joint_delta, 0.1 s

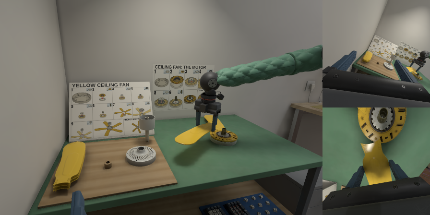R joints 76 70 -94 113 79 -76 -46, 657 -414 99, 0 0 -100, -100 -1 0, 72. L joints -23 -3 21 144 -109 48 -40, 508 285 213, 91 -41 8, -42 -89 20, 110. Torso joints 757. Base. Camera 277 292 416, 66 -69 -29, -72 -69 3

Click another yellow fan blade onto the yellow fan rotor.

R491509497486498512434486 L500500500499500500500500
